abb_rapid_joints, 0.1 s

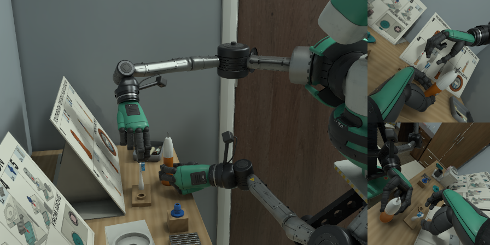R joints 100 32 -94 54 130 -84 -86, 591 -156 117, 1 1 -100, -26 96 0, 34, tips 15 22 124, 24 71 125, 6 71 125, -10 40 66, -21 39 60. L joints 38 5 -70 92 -43 -52 156, 514 -196 54, 51 -84 -21, -86 -52 0, 20, tips 13 -27 124, 20 -61 125, 5 -61 125, -10 -43 56, -22 -42 51. Torso joints 223. Base. Camera 536 848 562, -6 -94 -34, -100 6 -1
T_ROB_R: MoveAbsJ [99.6,31.8,-93.6,54.1,129.6,-83.8,-85.9], vmax, fine, tool0;
T_ROB_R: g_MoveTo 33.9;
T_ROB_R: Set_thumb [15.0,22.2,124.1];
T_ROB_R: Set_index [23.8,71.2,125.2];
T_ROB_R: Set_middle [6.0,71.0,125.2];
T_ROB_R: Set_ring [-9.7,40.2,66.3];
T_ROB_R: Set_little [-21.2,39.0,59.9];
T_ROB_L: MoveAbsJ [37.7,5.5,-70.1,92.1,-42.8,-52.2,156.2], vmax, fine, tool0;
T_ROB_L: g_MoveTo 19.5;
T_ROB_L: Set_thumb [13.4,-26.9,123.9];
T_ROB_L: Set_index [20.5,-61.4,124.7];
T_ROB_L: Set_middle [4.5,-61.4,125.4];
T_ROB_L: Set_ring [-9.9,-43.1,56.2];
T_ROB_L: Set_little [-21.9,-41.9,50.5];
Set_torso [222.8];
Set_base [0.0,0.0,0.0];

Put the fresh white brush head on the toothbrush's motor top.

T_ROB_R: MoveAbsJ [96.0,31.1,-93.3,52.4,128.4,-82.0,-88.3], vmax, fine, tool0;
T_ROB_R: g_MoveTo 34.0;
T_ROB_R: Set_thumb [15.1,22.5,124.1];
T_ROB_R: Set_index [23.8,71.0,125.3];
T_ROB_R: Set_middle [6.0,70.2,125.2];
T_ROB_R: Set_ring [-9.7,40.0,66.5];
T_ROB_R: Set_little [-20.6,39.0,59.4];
T_ROB_L: MoveAbsJ [37.6,5.4,-70.2,91.9,-42.8,-52.1,156.4], vmax, fine, tool0;
T_ROB_L: g_MoveTo 4.8;
T_ROB_L: Set_thumb [17.7,-65.6,106.0];
T_ROB_L: Set_index [20.0,-39.6,115.2];
T_ROB_L: Set_middle [4.7,-42.5,116.3];
T_ROB_L: Set_ring [-10.0,-43.3,56.1];
T_ROB_L: Set_little [-21.5,-41.9,50.4];
Set_base [0.0,-0.1,0.0];
